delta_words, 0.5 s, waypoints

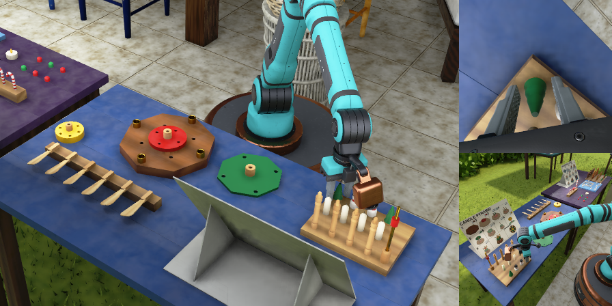R 345 1187 1341, 0 100 0, 95 0 31, 41. Camera 1230, 3 62 78, 100 -5 0

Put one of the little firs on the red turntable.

R down 4 tipaway 0 close 40
